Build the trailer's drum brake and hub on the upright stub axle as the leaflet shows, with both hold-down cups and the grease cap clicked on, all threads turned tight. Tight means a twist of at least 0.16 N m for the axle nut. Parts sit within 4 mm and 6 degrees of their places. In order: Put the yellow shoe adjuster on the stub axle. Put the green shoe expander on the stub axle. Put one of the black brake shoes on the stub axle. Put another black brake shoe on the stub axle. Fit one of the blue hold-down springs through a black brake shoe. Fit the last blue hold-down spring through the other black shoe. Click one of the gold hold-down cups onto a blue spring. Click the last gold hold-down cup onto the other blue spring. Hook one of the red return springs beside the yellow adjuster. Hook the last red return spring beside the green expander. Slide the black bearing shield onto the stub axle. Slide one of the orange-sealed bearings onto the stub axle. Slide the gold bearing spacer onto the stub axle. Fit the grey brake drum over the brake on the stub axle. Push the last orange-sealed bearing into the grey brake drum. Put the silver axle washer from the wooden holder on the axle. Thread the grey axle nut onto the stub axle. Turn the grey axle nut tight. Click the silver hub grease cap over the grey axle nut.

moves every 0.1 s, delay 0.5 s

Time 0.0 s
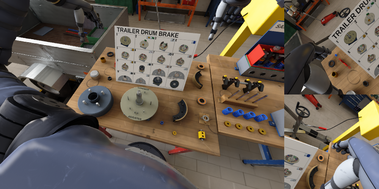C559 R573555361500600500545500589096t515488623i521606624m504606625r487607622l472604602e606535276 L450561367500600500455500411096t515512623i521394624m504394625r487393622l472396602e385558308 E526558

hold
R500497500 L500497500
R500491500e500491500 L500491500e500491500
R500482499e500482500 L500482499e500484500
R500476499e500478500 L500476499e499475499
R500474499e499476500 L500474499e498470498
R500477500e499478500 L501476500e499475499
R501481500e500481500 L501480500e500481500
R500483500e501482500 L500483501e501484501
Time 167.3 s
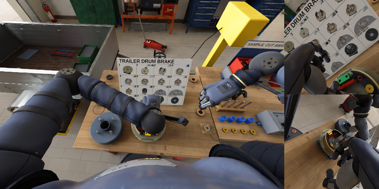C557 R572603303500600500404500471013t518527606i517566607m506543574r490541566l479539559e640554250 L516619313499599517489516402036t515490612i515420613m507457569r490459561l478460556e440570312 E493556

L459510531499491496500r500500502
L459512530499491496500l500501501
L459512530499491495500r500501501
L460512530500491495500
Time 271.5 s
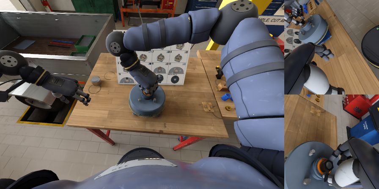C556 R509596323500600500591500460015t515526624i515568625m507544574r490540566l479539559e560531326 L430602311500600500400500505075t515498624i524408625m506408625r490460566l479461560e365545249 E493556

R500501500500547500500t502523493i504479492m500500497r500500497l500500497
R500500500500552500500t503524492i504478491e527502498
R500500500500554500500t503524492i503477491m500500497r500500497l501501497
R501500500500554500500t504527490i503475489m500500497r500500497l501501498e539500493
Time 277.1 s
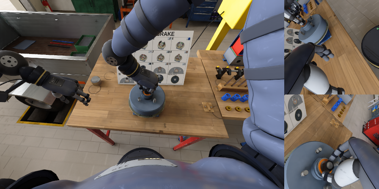C557 R509597323500600500600500496017t517525624i515569625m507544565r490542557l478541551e539496305 L430602311500600500400500505075t515498624i524408625m506408625r490460566l479461560e365545249 E493556

R501500499500449500500r500500502l500500502e543523522
R500500500500448500500r500500502e546524519
R500500501500448500500r500500502
R500500501501448501500r500500502l501500500
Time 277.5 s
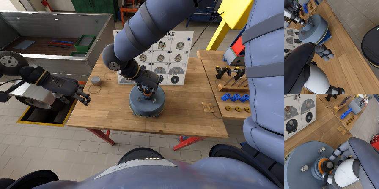C557 R509597323500600500597500523018t516524624i515570626m506543572r490540562l479539557e543498307 L430602311500600500400500505075t515498624i524408625m506408625r490460566l479461560e365545249 E493556

R500499500501448501500
R500499500500449500500e554506489
R501500501500454500500
R501500501500462501500t500503500i500496500e542508487
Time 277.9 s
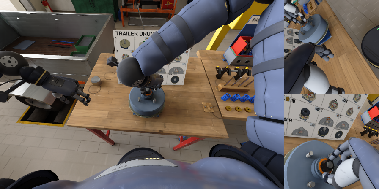C557 R509597323500600499553501585018t516524624i515570626m506543574r490541564l478539560e559506315 L430602311500600500400500505075t515498624i524408625m506408625r490460566l479461560e365545249 E493556

R500500501500475501500t500504500i500495500
R500500500500488500500i500494500
R500500500500497500500t499504500i500494500
R500500500500504500500i500499499
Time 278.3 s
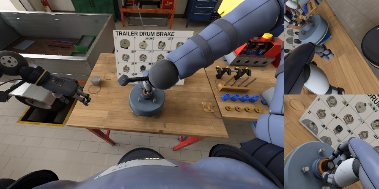C556 R509597323501600500479500598018t516524624i515570626m506543574r490541566l479539560e581508313 L430602311500600500400500505075t515498624i524408625m506408625r490460566l479461560e365545249 E493556

R500500500500514500500t500503500i500500499
R500500500500526500500t500499500i500496499e473494509
R500500500500538500500t501509498i502485497m500500499r500500499l500500499
R500500500500547500500t502520493i504474492m500500497r500500497l500500497e448491512
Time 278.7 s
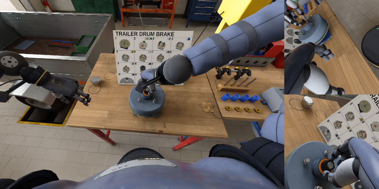C557 R509597323500600500449500586013t516527624i515567626m506543574r490541566l479539560e593511309 L430602311500600500400500505075t515498624i524408625m506408625r490460566l479461560e365545249 E493556

R500501499500550500500t504530488i506467486
R500500498500551499500i505469486m500500497r500500497l501500497e449497508
R500500499500552499500t504530488i505469486m500500497r500500497l501501497
R499500499500552500500m500500497e464505505
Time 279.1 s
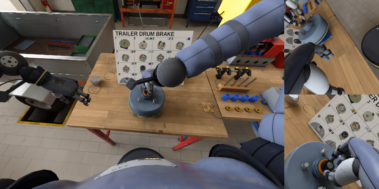C557 R509597324500600500475500597011t515528624i515566626m506543574r490541566l479539560e587510311 L430602311500600500400500505075t515498624i524408625m506408625r490460566l479461560e365545249 E493556

R499500499499551500500m500500497r500500497l500500498
R500501499499550500500t504529488m500500497r499500497l500500498e473497497
R500501498499545499500e460467474
R500500498500538500500m500500497r500501497l500501498e453458461
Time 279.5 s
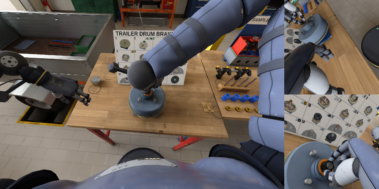C557 R509597323500600500549500587008t515530624i516563626m506543571r490540563l479539556e566507315 L430602311500600500400500505075t515498624i524408625m506408625r490460566l479461560e365545249 E493556

R499500499501523501500e470475473
R500500500500508501500
Rm500501498r499501499l500501499
hold
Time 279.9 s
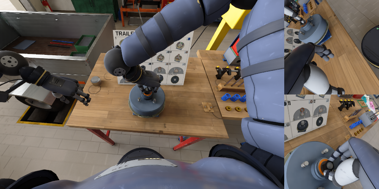C557 R509597323500600499596500529008t515530624i516563626m506544567r490540559l479540553e553508316 L430602311500600500400500505075t515498624i524408625m506408625r490460566l479461560e365545249 E493556

R500500500500500500500t502524491i504475490
Rt500509497i501490497m500500501r501500500
Rt500499500i499500500m500499501l500499501
Rt502497500i493502500
